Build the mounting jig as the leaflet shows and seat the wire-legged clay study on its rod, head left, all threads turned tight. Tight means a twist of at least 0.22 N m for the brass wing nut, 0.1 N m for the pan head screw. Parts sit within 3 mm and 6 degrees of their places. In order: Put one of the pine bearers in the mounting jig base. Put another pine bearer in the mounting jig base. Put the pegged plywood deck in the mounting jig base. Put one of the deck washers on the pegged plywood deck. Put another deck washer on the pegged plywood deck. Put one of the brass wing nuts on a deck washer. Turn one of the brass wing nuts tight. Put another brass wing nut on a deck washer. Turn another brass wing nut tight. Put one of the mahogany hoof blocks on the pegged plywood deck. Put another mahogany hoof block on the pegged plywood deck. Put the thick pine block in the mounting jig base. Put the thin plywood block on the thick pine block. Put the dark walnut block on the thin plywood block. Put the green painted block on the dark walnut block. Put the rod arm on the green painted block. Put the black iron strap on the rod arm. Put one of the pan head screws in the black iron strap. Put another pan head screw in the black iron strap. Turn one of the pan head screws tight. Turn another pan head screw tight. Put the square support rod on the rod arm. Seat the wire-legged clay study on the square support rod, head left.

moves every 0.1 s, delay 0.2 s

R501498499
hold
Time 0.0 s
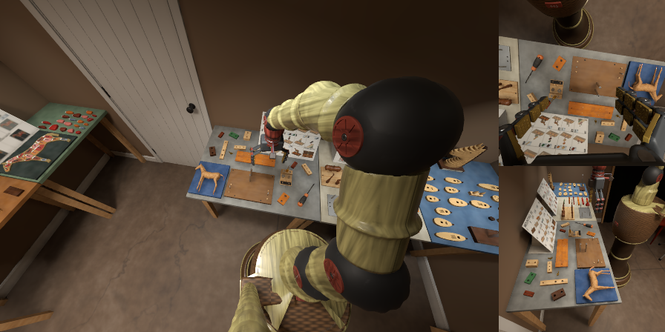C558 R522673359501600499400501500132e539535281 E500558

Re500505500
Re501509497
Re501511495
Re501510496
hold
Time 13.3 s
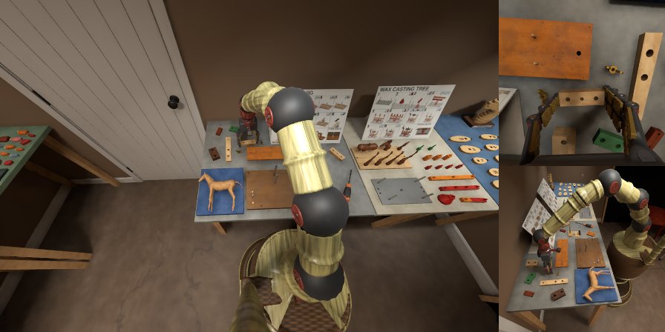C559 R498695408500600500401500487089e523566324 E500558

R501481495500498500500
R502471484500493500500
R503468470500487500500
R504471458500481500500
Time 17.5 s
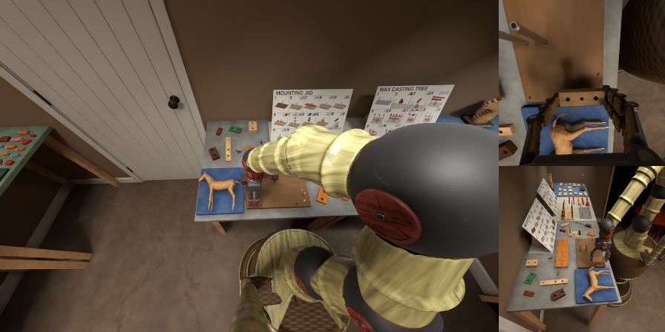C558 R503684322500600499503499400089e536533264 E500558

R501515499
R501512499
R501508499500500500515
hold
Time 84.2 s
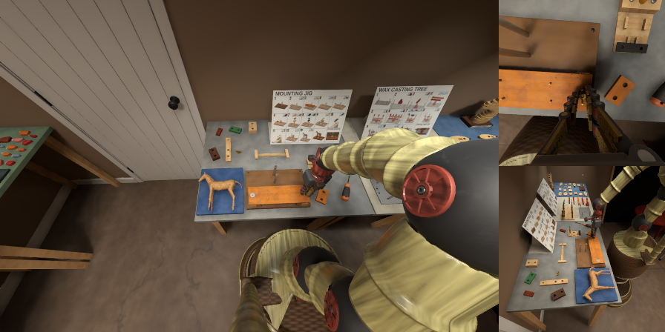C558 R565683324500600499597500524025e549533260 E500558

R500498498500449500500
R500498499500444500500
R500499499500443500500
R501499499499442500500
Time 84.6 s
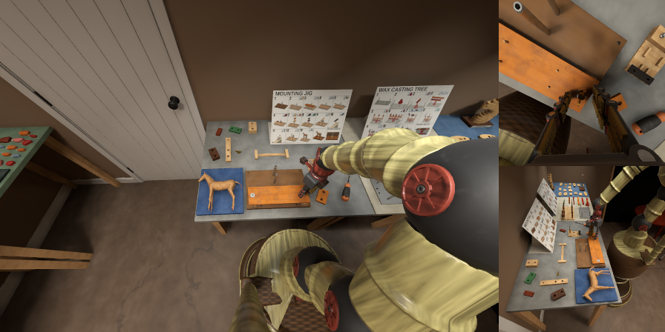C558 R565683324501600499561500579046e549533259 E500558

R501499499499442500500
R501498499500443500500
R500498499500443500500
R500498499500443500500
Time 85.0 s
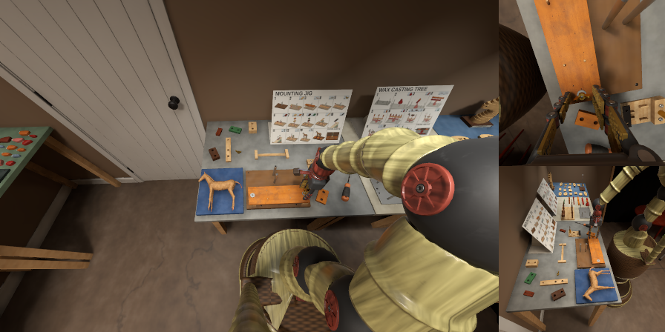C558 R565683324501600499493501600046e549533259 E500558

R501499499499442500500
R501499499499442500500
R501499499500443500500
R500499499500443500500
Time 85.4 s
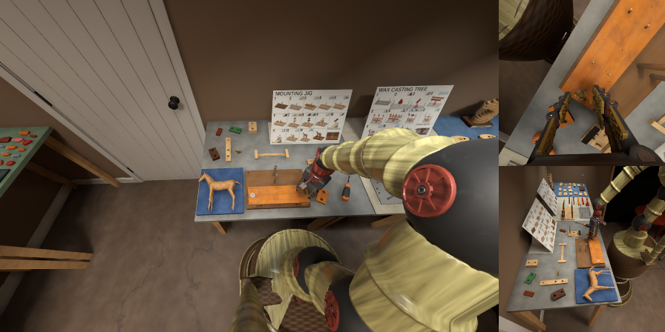C558 R565683324501600499422502562046e549533260 E500558

R500499499500442500500
R500499499499442500500
R501498499499443500500
R501498499499443500500
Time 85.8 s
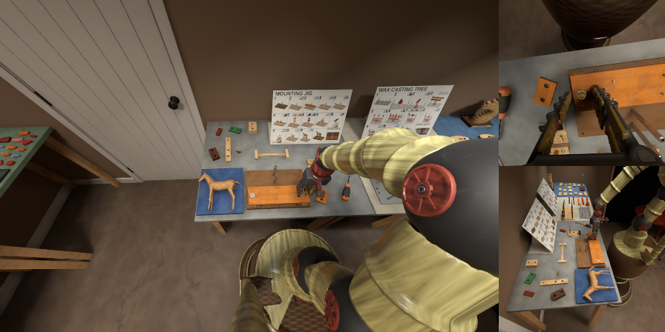C558 R565683325501600499401501484046e549533260 E500558

R501498499500443500500
R500499499500442500500
R500499499500442500500
R500499499499443500500
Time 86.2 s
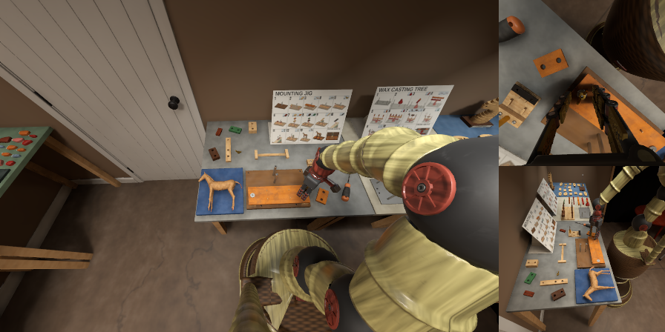C558 R565682324501600499444500417046e549533259 E500558

R501498499499443500500
R501498499500443501500
R501498499500443501461
R500499499500442500500
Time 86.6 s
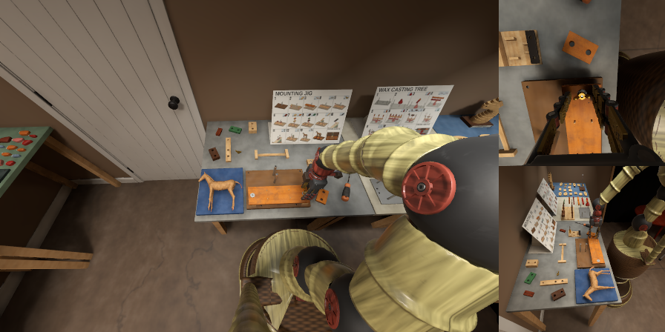C558 R565682324501600499523498403046e549533260 E500558

R500499499500446500500
R500499499500466500500
R501498499500487500500
hold
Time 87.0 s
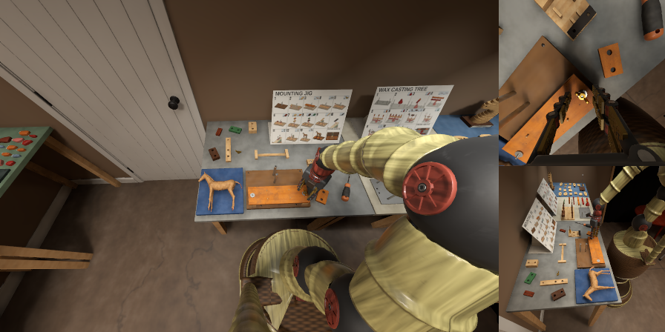C558 R565682324501600499586499449045e549533260 E500558

hold
hold
hold
hold
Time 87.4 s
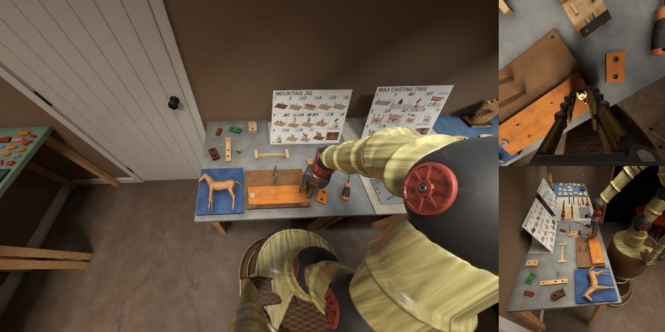C558 R565682324501600499587499451019e549533260 E500558

R501499499500500500500
hold
R501499499500504500500
R501499499500523500504
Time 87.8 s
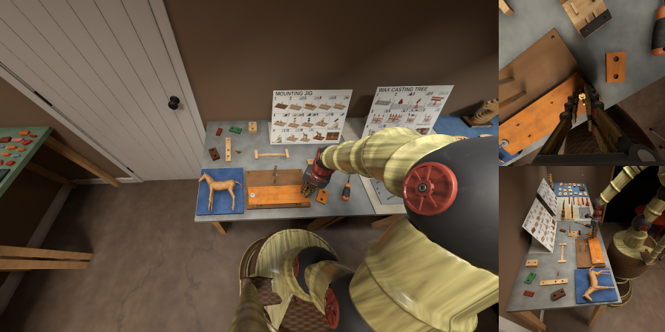C558 R565682324501600499587499451012e549533260 E500558

R501499499500543500500
R501499499500554500500
R501499499501557500500
R501499499501557499500
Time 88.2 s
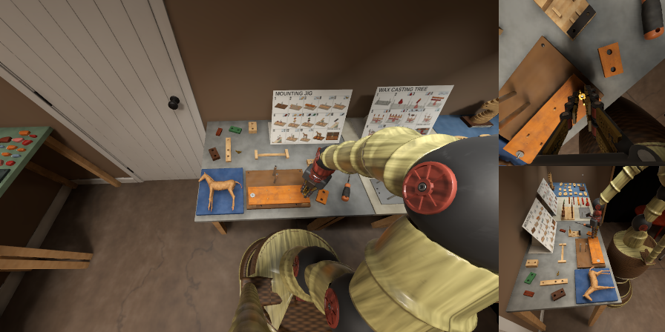C558 R565682324500600499552499415012e549533260 E500558

R501499499500557500500
R501499499500557500500
R501499499500557500500
R500499499500557500500
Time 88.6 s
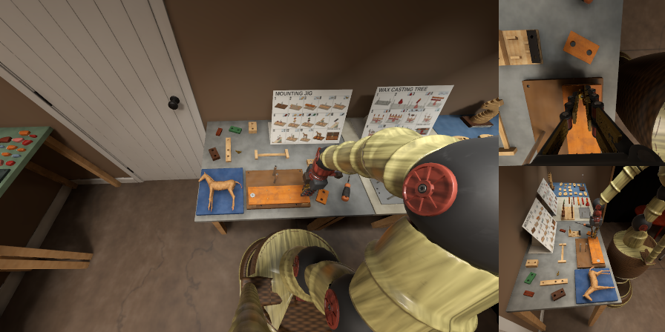C558 R565682325501600499483499401012e549533260 E500558

R500499499500557500500
R500499499501557500500
R500499499501557500500
R500499499501557500500
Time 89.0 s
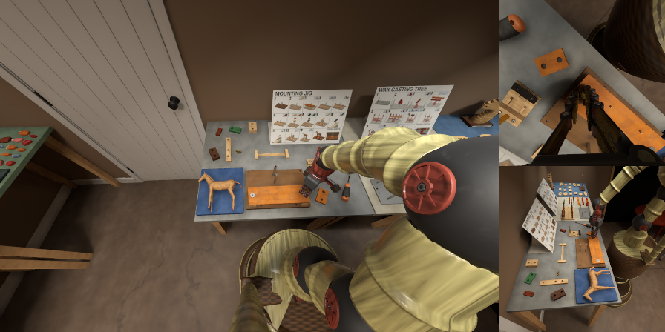C558 R565682324501600499417500444012e549533260 E500558

R500499499500557500500
R500499499501557500500
R500499499501557500500
R500499499501557500500
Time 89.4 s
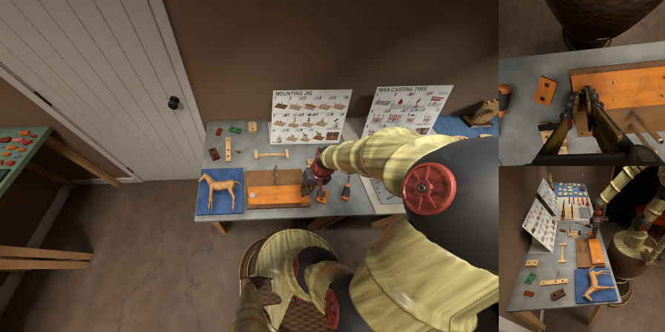C558 R565683324501600499405502533012e549533260 E500558

R500499500501557500500
R500499500501557500500
R500499500501557500500
R500499500501557500500
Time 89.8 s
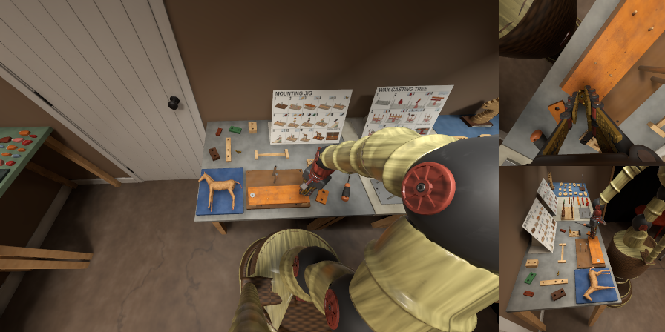C558 R565683324501600498450502587012e549533260 E500558

R500499500502557500500
R500499500502557499500
R500499500501557499500
R501498500501557500500
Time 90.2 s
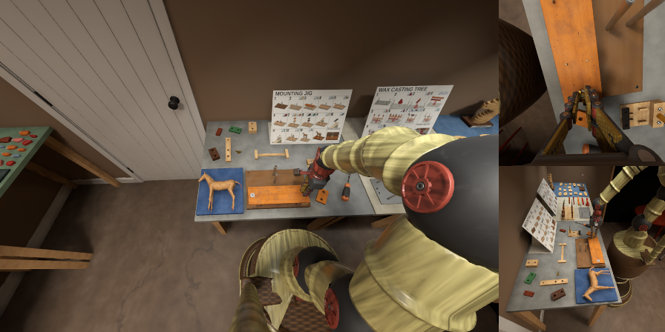C558 R565683324500600498529501596012e549533260 E500558

R501498500501557500500
R501498500501557499500
R501498500501553499500
R501498500501534499500
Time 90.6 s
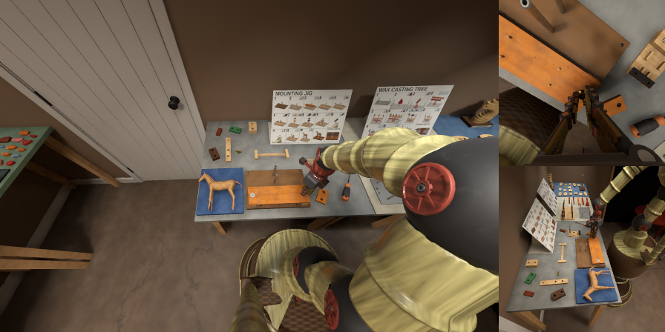C558 R565683324500600498590501545012e549533260 E500558

R501498500501514500500
hold
hold
R501498499500497499534
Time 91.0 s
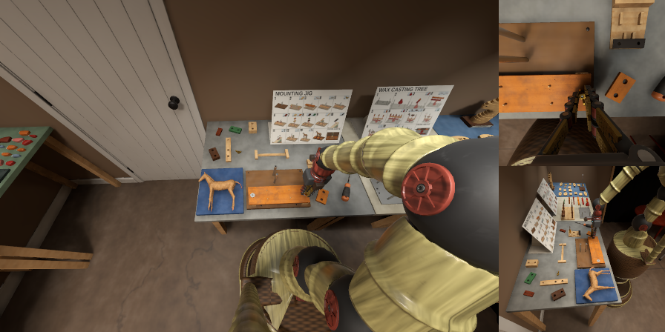C558 R565683324500600499600500505012e549533260 E500558

R501498499500495499500
R501498499500491500500
R501498499500486500500
R501499499500479500500
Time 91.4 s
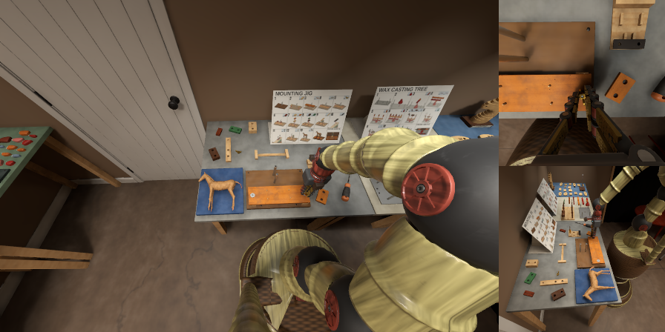C558 R565683324501600499600499509013e549533259 E500558

R500499499500472500500
R500499499500460500500
R500499499500450500500
R501499499500444500500
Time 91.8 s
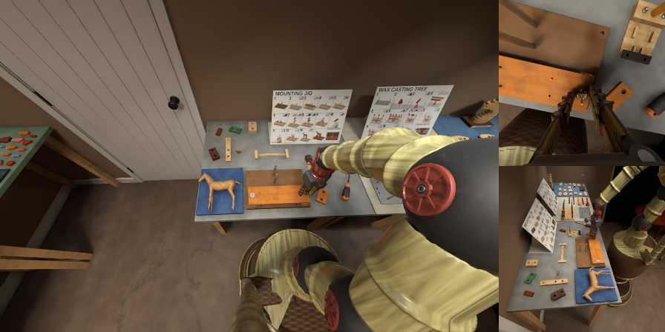C558 R565682324501600499587500550046e549533259 E500558

R501499498499443500500
R501499498499442500500
R500499499500442500500
R500499499500443501500
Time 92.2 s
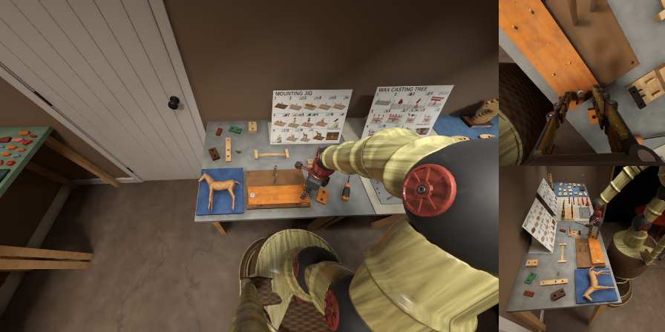C558 R565683324501600499523501597046e549533260 E500558

R500498499499443500500
R501498499499443500500
R501499499500442500500
R501499499500442500500
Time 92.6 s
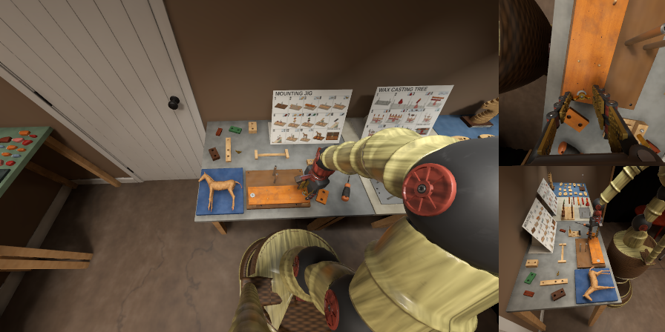C558 R565682324501600499444502583046e549533260 E500558

R500499499500443500500
R500499499499443500500
R501499499499443500500
R501498499500442500500
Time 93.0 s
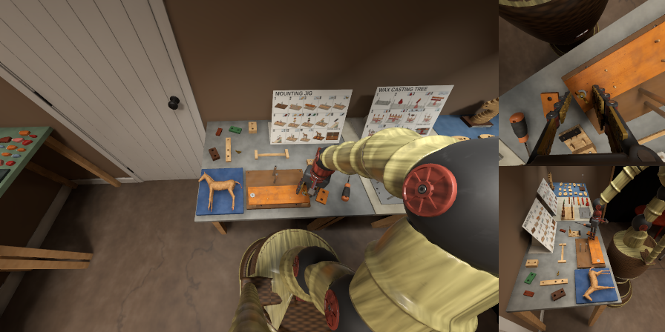C558 R565683324501600499403501526046e549533260 E500558

R501498499500442500500
R500499499500443500500
R500499499499443500500
R500499499499443500500
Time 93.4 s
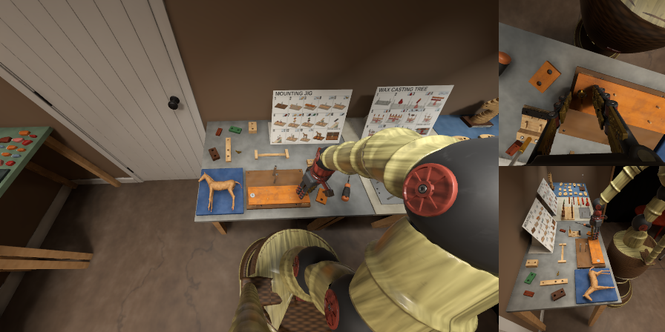C558 R565682324501600499416500446046e549533260 E500558

R501498500500442500500
R501499499500442500500
R501499499500443500500
R500499499500443500500
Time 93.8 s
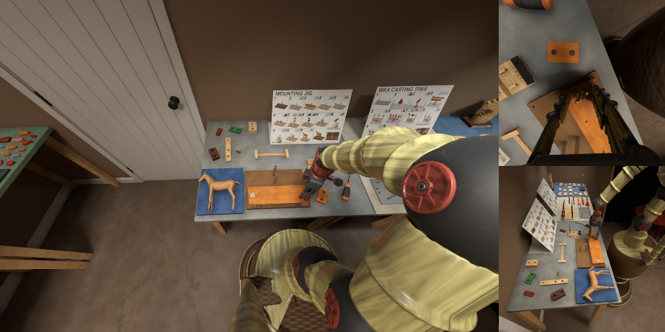C558 R565683324501600499483499401046e549533260 E500558

R500498499500443500461
R500498499499442500500
R501498499499446500500
R501499500500466500500
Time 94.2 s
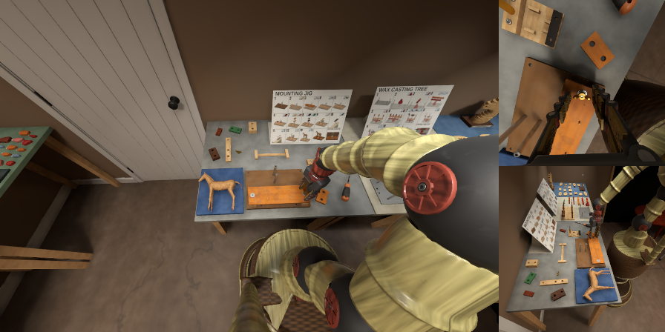C558 R565683324501600499561499420046e549533260 E500558

R500499499500487501500
hold
R501498499500500500500
hold
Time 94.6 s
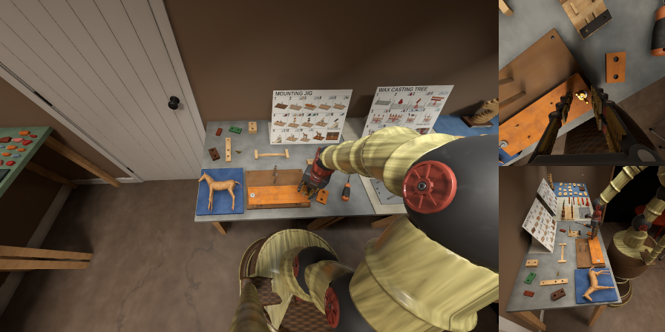C558 R565683324500600499588499452029e549533260 E500558

hold
hold
hold
R501498499501523500500
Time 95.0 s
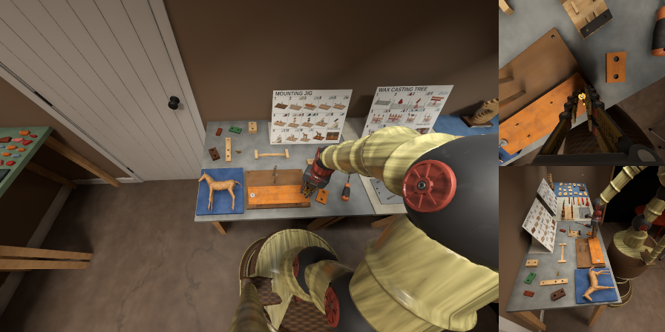C558 R565683324501600499588499452013e550533260 E500558

R501499499501546500500
R501498499500556500504
R501498499500557500500
R501498499500557500500
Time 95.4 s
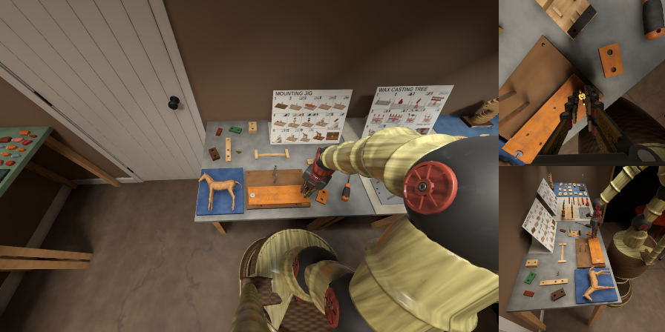C558 R565683324500600499561499421012e549533260 E500558

R501498499500557500500
R501498498500557500500
R500498498500557500500
R500498498500557500500
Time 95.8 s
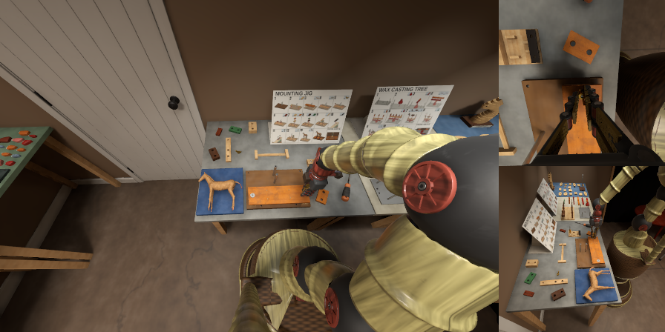C558 R565683324500600499484499401012e549533260 E500558

R500498498500557500500
R500498498500557500500
R500498498500557500500
R500499499500557500500
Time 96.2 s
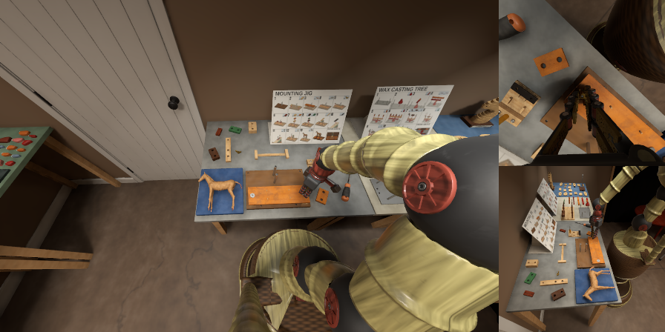C558 R565683324501600499412500453012e549533260 E500558

R500499499501557500500
R500498499501557500500
R500498499501557500500
R500498499500557500500
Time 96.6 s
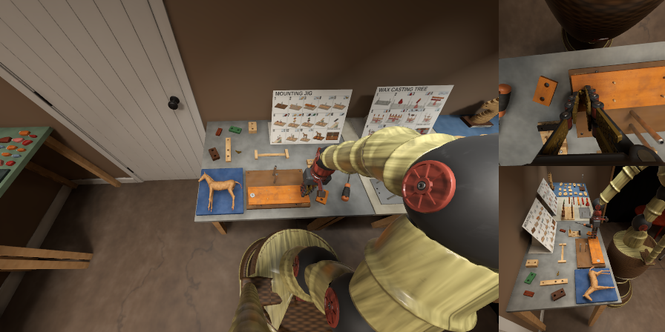C558 R565683324501600499403501523012e549533260 E500558

R500498499501557500500
R500499499501557500500
R500499500501557500500
R500499500501557500500
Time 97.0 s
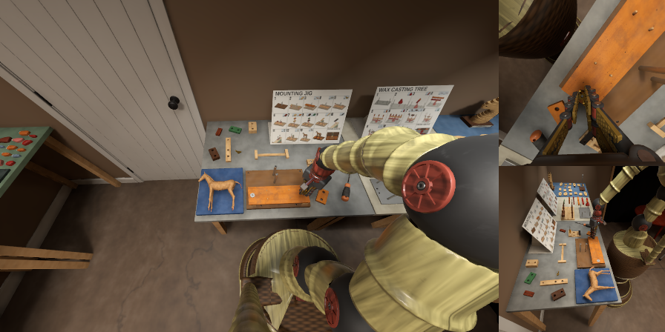C558 R565683324501600499459502591012e549533260 E500558

R500498500501557500500
R500498500501557500500
R500498500501557499500
R500498500501557499500
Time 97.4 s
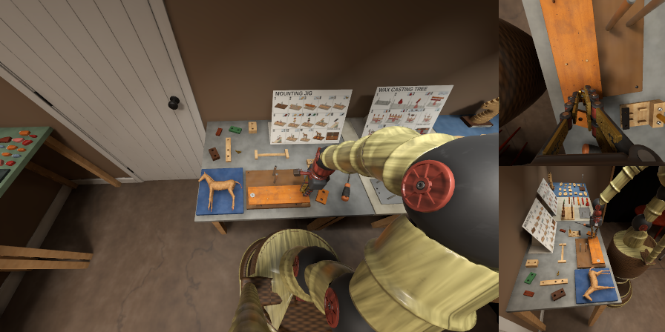C558 R565683324500600498538502592012e549533260 E500558

R500498500501557499500
R501498500501557500500
R501498500501553499500
R501498500501535499500
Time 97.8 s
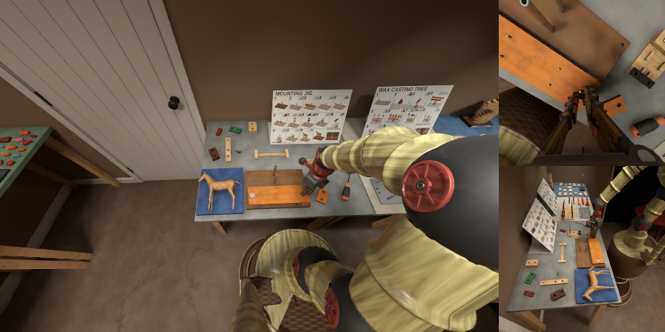C558 R565683324500600498589500545012e549533260 E500558

hold
hold
hold
R501498499501498500534
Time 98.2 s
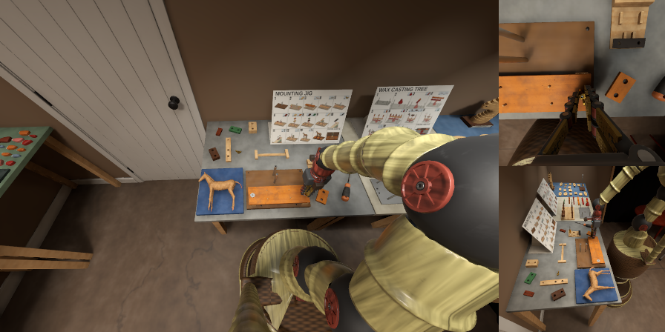C558 R565683324500600498600500505012e550533260 E500558

R501498499501495500500
R501498499500491500500
R501499499500486499500
R500499499500480500500
